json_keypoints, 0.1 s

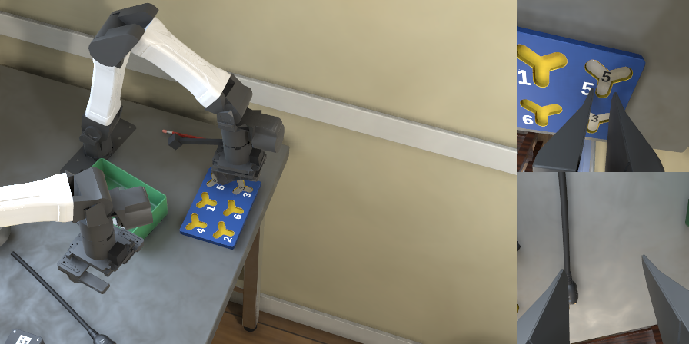R 273 3 928, -1 -3 -100, -1 100 -3, 75. L 348 361 849, 8 4 -100, -24 97 2, 19. Camera 937 -555 2262, -30 54 -79, 86 51 3
{"right": {"points": [274.5, 6.5, 1048.0, 273.4, -44.1, 929.3, 272.4, 50.9, 926.8]}, "left": {"points": [339.1, 356.2, 968.7, 343.7, 379.8, 849.6, 352.9, 342.0, 848.8]}}

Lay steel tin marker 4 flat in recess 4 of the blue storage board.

{"right": {"points": [274.4, 6.5, 1048.1, 273.3, -44.0, 929.3, 272.4, 50.9, 926.9]}, "left": {"points": [329.3, 346.5, 991.8, 335.2, 370.0, 872.7, 343.7, 332.1, 872.0]}}
